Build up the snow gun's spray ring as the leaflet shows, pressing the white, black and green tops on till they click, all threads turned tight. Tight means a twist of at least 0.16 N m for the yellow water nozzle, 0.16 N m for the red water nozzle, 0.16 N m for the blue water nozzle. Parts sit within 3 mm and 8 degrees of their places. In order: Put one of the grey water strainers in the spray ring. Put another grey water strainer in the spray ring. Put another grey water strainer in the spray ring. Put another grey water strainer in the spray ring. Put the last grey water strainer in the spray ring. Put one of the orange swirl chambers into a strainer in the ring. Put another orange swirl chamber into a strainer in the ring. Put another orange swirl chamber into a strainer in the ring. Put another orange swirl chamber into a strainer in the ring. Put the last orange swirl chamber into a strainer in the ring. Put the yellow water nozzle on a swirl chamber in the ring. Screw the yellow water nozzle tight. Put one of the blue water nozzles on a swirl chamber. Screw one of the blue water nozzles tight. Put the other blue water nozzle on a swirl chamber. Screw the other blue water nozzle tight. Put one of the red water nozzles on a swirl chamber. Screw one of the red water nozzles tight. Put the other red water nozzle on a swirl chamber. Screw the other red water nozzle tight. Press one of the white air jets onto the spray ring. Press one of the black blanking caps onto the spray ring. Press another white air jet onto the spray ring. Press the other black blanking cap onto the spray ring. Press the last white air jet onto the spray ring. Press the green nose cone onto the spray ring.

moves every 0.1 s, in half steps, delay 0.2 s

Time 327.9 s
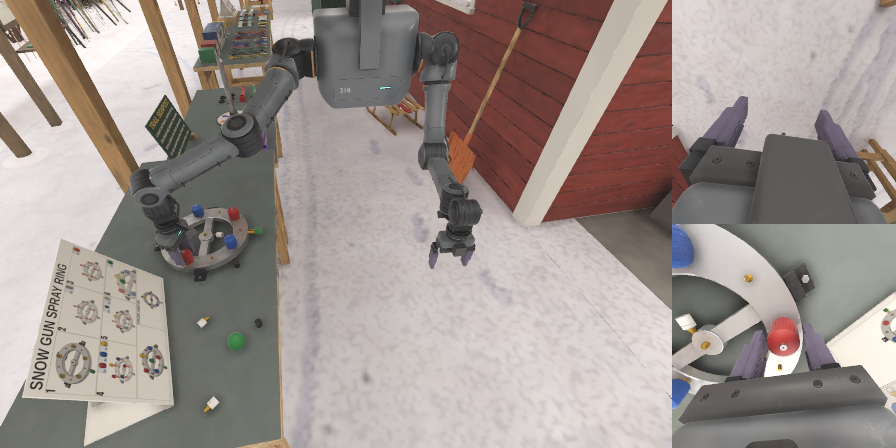C543 R371694422500600499489499401049e433603453 L584698411500600500400500493094e585654501

hold
hold
R498500501500500500483
hold
hold
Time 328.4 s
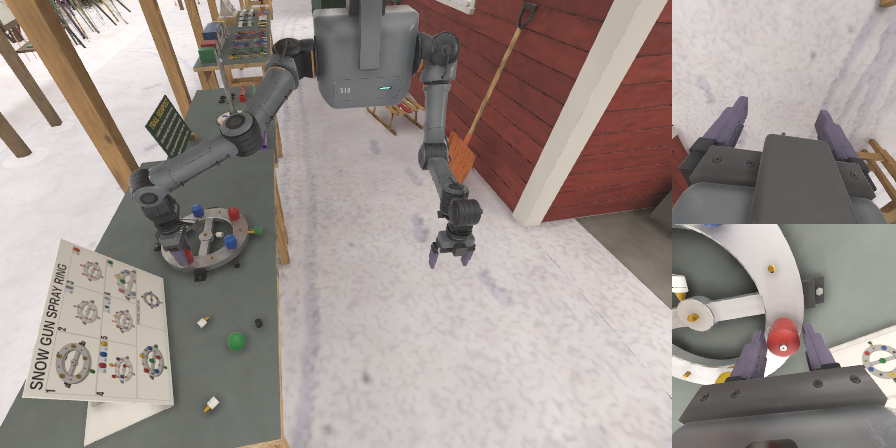C543 R371694422500600500516500401049e433603453 L584698411500600500400500493094e585654501

hold
hold
hold
R500500500500508500500
R500500500500542500500
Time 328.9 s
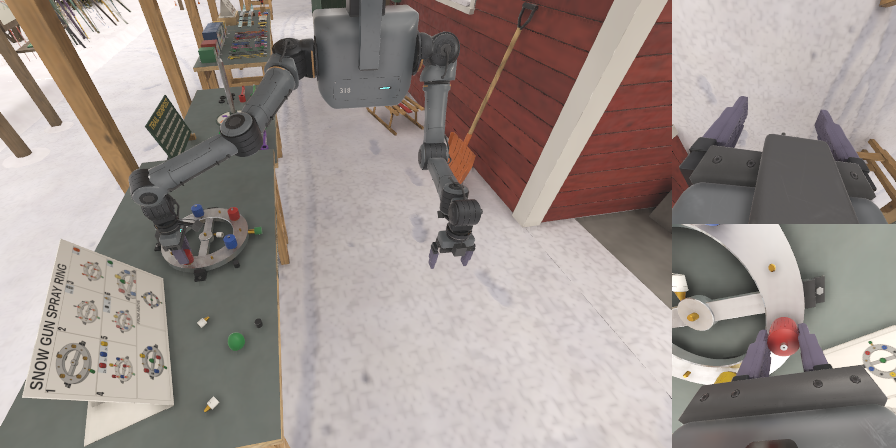C543 R371694422500600500517500401038e433603453 L584698411500600500400500493094e585654501

R500500500500580500500
R500500500500596500500e496474495
R500500500500600500500
R499500498500600500500
R499500498500600500500
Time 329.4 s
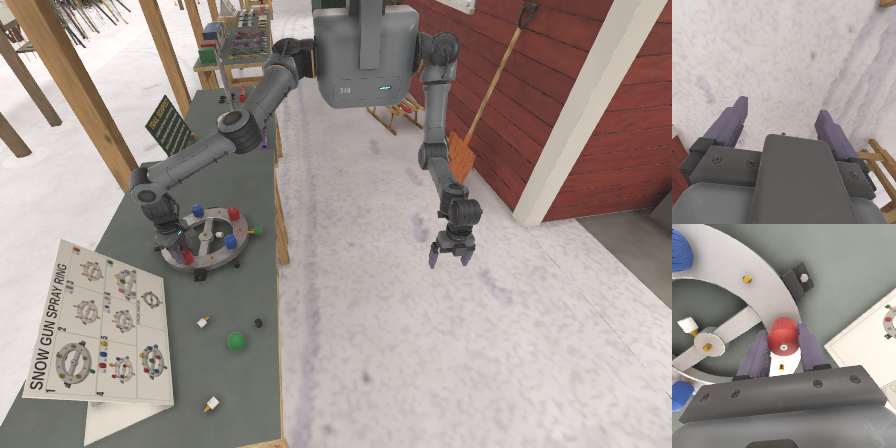C543 R371694422500600500467500406038e432599452 L584698411500600500400500493094e585654501

R499500498500600500500
R499500498498600501500
R499500498498600501500
R499500498500598500500e490468501
R499500498500598500500
